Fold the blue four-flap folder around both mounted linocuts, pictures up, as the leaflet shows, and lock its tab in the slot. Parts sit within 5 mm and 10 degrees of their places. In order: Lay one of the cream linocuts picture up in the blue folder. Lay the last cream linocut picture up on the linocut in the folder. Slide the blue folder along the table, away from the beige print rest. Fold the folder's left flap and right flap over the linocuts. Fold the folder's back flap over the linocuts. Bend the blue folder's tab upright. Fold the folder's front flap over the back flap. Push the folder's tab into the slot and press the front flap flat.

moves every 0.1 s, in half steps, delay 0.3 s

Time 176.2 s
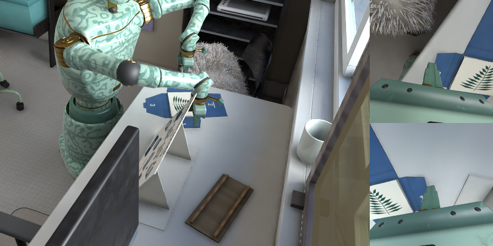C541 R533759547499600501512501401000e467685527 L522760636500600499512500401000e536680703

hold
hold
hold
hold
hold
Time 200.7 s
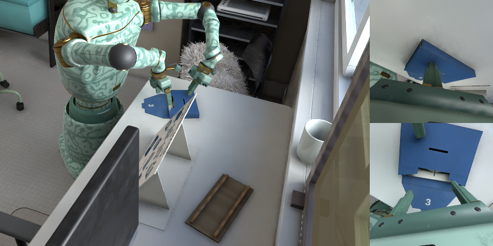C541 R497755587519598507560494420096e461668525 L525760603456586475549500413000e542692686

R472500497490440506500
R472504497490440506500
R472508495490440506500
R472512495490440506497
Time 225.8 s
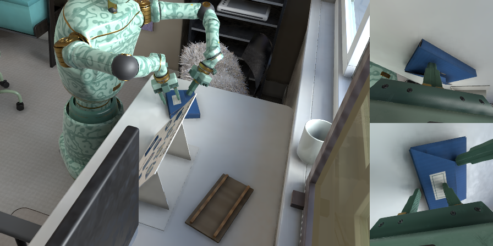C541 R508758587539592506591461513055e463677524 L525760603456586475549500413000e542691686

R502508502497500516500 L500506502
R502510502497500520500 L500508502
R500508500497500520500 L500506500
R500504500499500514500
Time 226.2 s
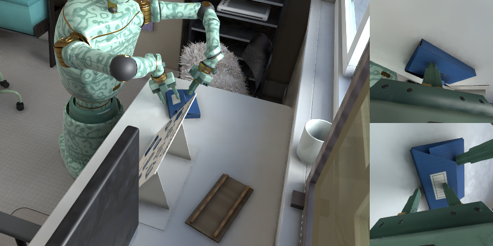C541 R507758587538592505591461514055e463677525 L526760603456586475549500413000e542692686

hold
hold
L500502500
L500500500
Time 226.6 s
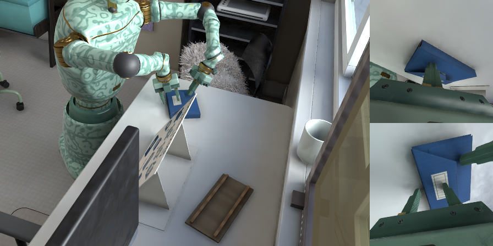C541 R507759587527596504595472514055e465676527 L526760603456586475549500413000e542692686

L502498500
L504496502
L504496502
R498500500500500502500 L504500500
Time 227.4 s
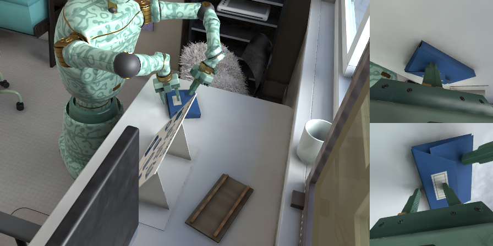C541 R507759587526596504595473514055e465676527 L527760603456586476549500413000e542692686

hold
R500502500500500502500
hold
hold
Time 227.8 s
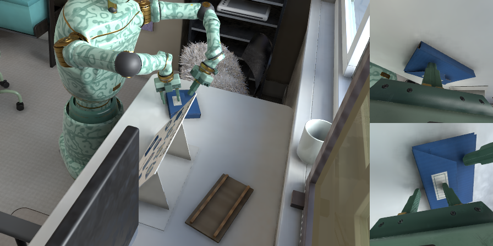C541 R507760588522598503597478514055e466676528 L527760603456586475549500413000e542692686

R498498500502500492500 L500502500
R496494498501500486500 L502498500
R494492498501500484500 L504496502
R494494498502500488500 L504494502
L504496502
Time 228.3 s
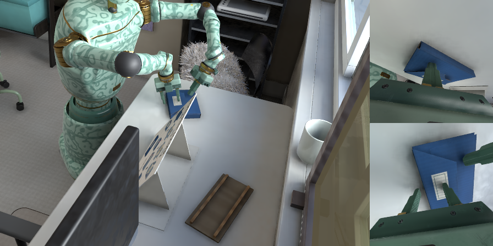C541 R507759588525597504596475514055e465676527 L527760603456586475549500413000e542692686

R496500500500500502500 L504498500
R498504500498500508500 L502502500
R500506500499500514500 L500506500
R502508500499500514500 L500506500
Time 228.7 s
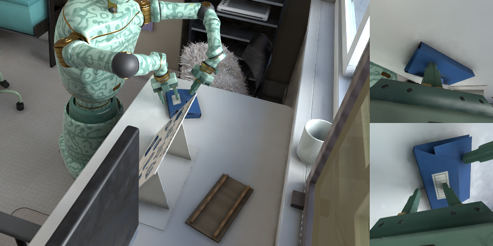C541 R506758587532595505594468514055e464675525 L528759603456586476549500413000e541692686

R500506502499500514500 L500506500
hold
hold
hold
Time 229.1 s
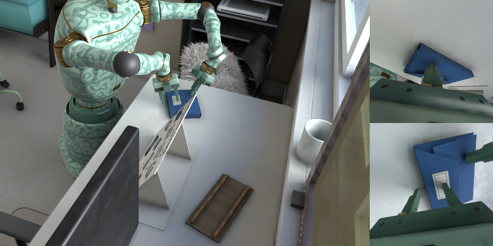C541 R507760587523597504596476514055e465676528 L528760603456586475549500413000e542692686

R500502500498500504500
R500502500498500508500
R502502500498500508500
R502502500498500508500
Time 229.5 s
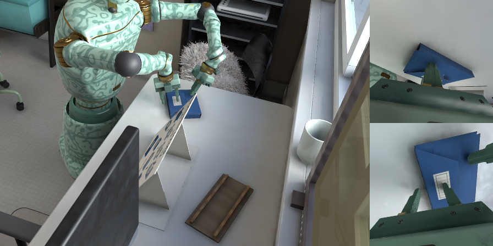C541 R506760587521598503597479514055e466676528 L528760603456586475549500413000e542692686

R506502502498500508500
R510500504500500506500 L498504500
R510500502500500506500
R510502502498500506500 L496504500
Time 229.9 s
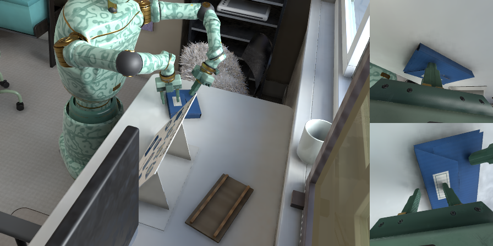C541 R507760587514599502598485515055e467676530 L528760603456586475549500413000e542692686

R508504502498500506500 L494504500
R504504502498500508500
R502506500
R502506500500500504500
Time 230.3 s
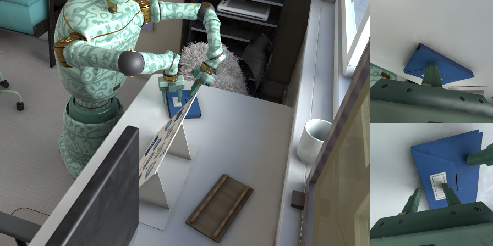C541 R509760588510599501598490515055e469677532 L528760603456587475549500413000e542692686

R500506498500500504500
hold
hold
L502496500
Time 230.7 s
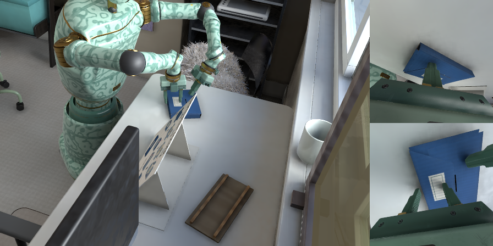C541 R509760588506600501599493515054e469677533 L528760603457587475549500413000e542692686

L510488502
L530488505
L548494510
L548506510
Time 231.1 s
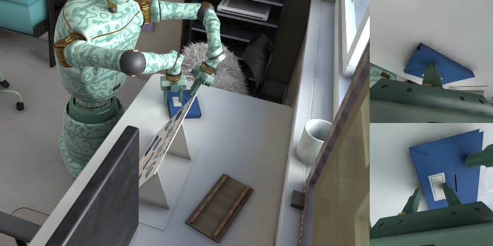C541 R509760588506600501599494515055e469677533 L529759603456586475549500413000e542692686

L538516509
R500508500 L518522503
L502524500
L492516498
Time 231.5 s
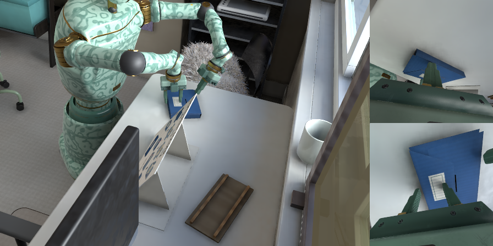C541 R509760588506600501599494515055e469677533 L537759605456586476549500413000e542693686

L486504499
R496508498 L486500499
L486500499
R498508498 L490500498
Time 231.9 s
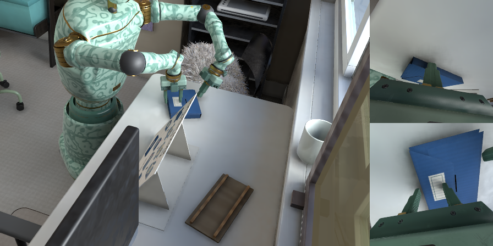C541 R509760588506600501599494515054e469677533 L538763605456587476549500413000e542695685

L494498500
L504496508
R500506498 L513494522
L514492549
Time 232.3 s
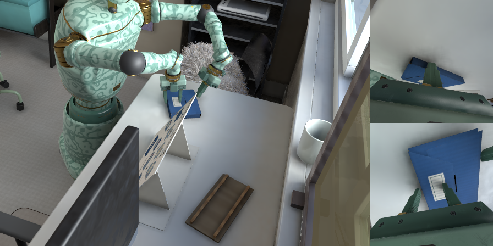C541 R509760588506600501599494515054e469677533 L537763605457587476549500413000e542695686

L505494572e488488561
L479498575
L452502560
L433506531
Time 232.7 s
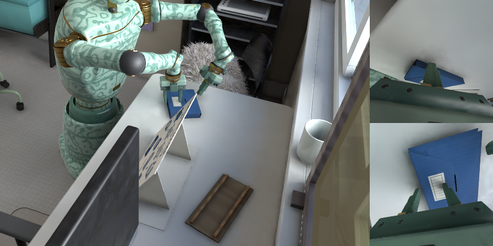C541 R509760588506600501599494515055e469677532 L539762612456587476549500413000e540693694

L426508503
L439508484
L459504478
L479502479
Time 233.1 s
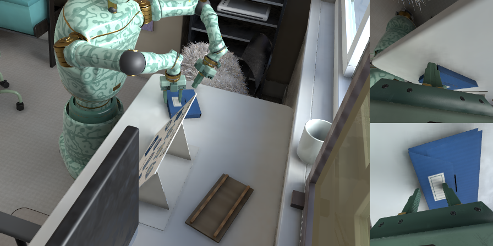C541 R509760588506600501599494515055e469677532 L528763622456587475549499413000e537693704

L491500482
L498500488500500500500
L500498492
hold
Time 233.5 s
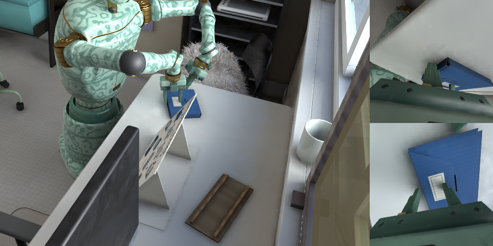C541 R509760588506600501599494515055e469677533 L521764618456586476548500413000e538693700

hold
hold
R498502498 L500496506
R498498498 L505492516
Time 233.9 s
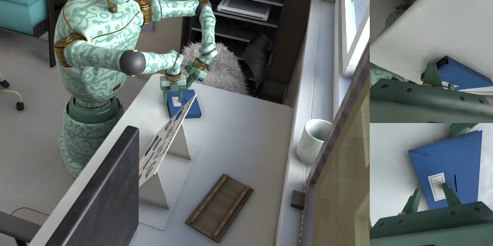C541 R509760588506600501599494515055e469677533 L521764617456587476549500413000e539693699

R498492498 L517484529
R498488500e498484504 L528476539
R496490500e498486504 L529476535
R496494500 L525480525
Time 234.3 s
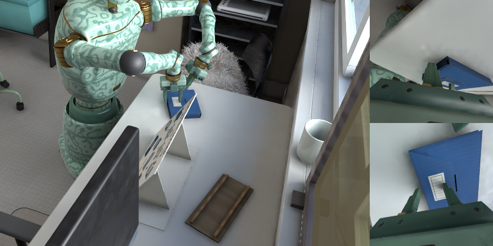C541 R509760588505600501599494515055e469677532 L522762620456587476548500413000e538693703

L515488513
R498498500
hold
hold
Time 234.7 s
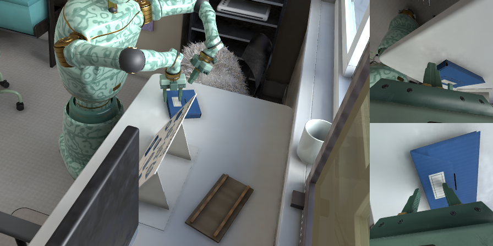C541 R508758588505600501599495515055e468675533 L528758626456586475549500413000e535691708

hold
R498500496501496486500 L517492471
R496504494503494474500 L536488441
R496510494505496468500 L543490414
R496512498507498468500 L544498402
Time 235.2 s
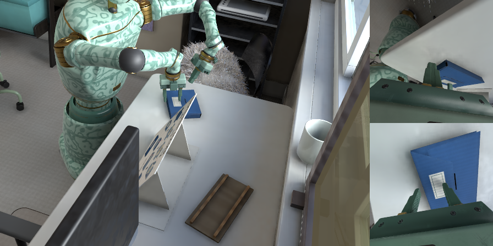C541 R508758588509600501598491516055e468674532 L529758624456587476549500413000e536691706

R498512502507498470500 L540510398
R498512502505500472500 L534520403
R502508502503500482500 L519528423
R504502502502500490500 L506528448
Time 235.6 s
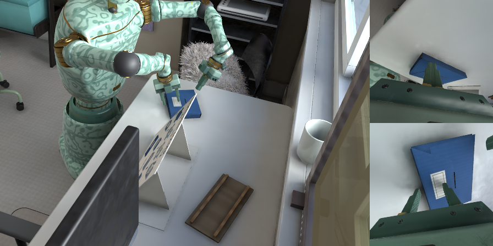C541 R508760587531595506593468517055e464676526 L538757605456586476548501412000e542692685

R506500502502500496500 L493518472
R506500502 L486508489e500498492
R506500502 L488502496e500492500
R504498502 L492500500
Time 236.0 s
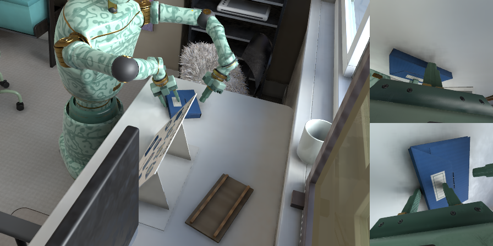C541 R509762587540591508590459516055e463679524 L540763592456587476548501412000e542696672

R504498502 L492500500
L492500500
R504498502
hold
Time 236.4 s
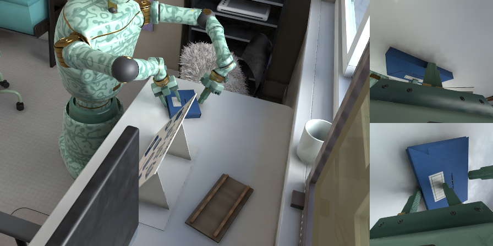C541 R509762587539592507590460516056e464679524 L539763592457587476549500413000e542695672

L492500498
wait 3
R506498502
hold
L490500498
R508498502
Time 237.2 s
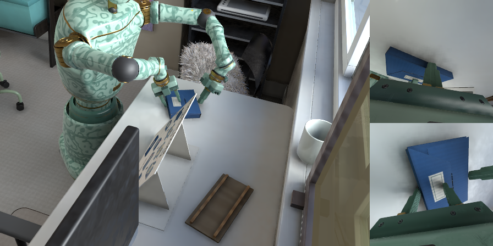C541 R509762587539592507590460516056e464679524 L539763592457587476549500413000e542694672

hold
hold
hold
R500498500500500498500 L498500500
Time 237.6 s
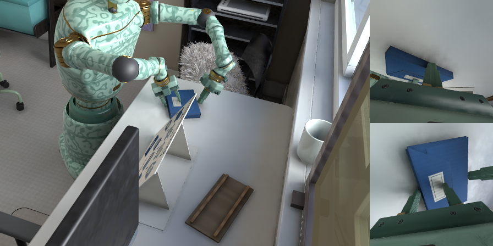C541 R510762587539592507590461516057e464679524 L538763592457587476549500413000e542694672

R496500498500500500500 L504498502
R496500498498500506500 L510494504
R496502500497500514500 L512488506
R498502502497500516500 L510484506
R498504502497500514500 L506482506
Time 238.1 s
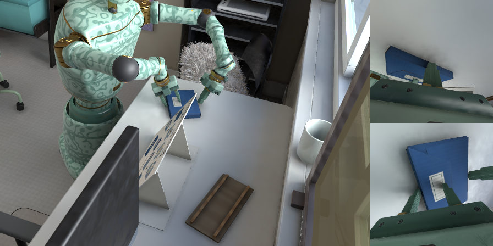C541 R509762587538592507591461516055e464678525 L539763592456587476548500413000e542694672

L504488504
hold
hold
hold
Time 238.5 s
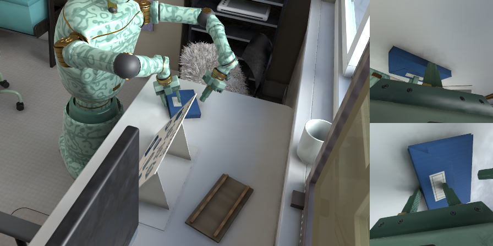C541 R509762587529596505594471517055e465676527 L541760593456587476549500413000e542693673

R498498500500498504500 L502482506
R496486500 L504462512
R492464500500500502500 L505444522
R488446498 L503436530
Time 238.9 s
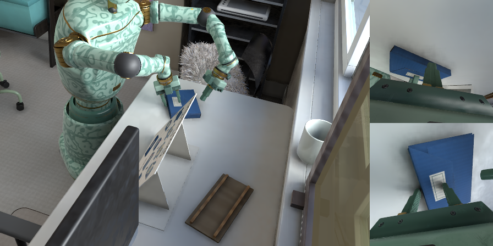C541 R509761587528596505594472517055e465676527 L542757594456587476549500413000e542693674

R484432497 L500434542
R482426497 L496438548500502500520
R482424499 L492446552
R482428499500500500510 L488454551500500502540
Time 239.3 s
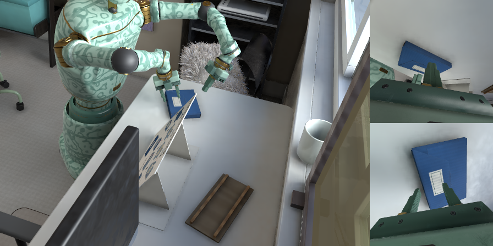C541 R506749587528596505594472517055e462669526 L543744601457587476549500413000e542686681

R484442497 L488466545500500502530
R488458496500500502504 L487474535500502500530
R492474498 L491486522
R496484500 L495492514
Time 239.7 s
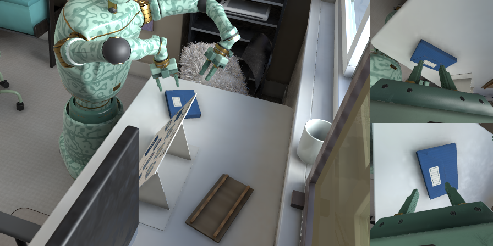C541 R503737586528596505594471517065e455660524 L541736610457587475549499413050e540682692

hold
L498498502
hold
hold
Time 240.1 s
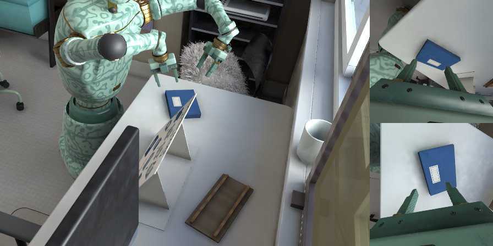C541 R502733586527596505595472517069e453658524 L540734613457587476548499412070e539681695

hold
hold
R496500500
hold
R498498500
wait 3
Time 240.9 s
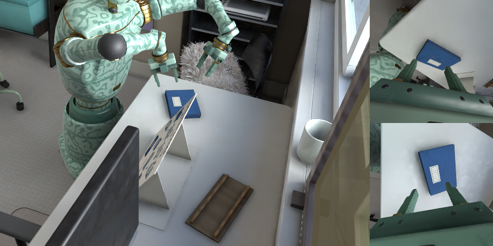C541 R502733586527596505595472517069e453658524 L540734613456587476548500412070e539681695

hold
hold
hold
hold
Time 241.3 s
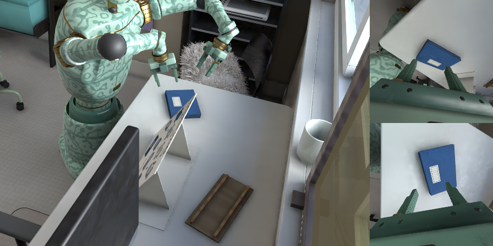C541 R502733586527596505595472517069e453657524 L540734613456587476548500412070e539681695

hold
hold
hold
hold
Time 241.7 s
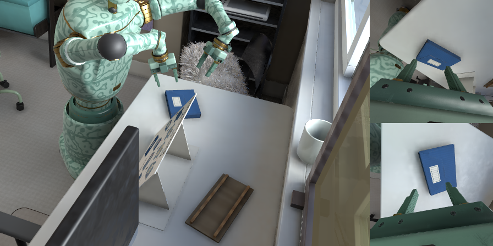C541 R502733586527596505595472517069e453657524 L540734613456587476548500412070e539681695

done
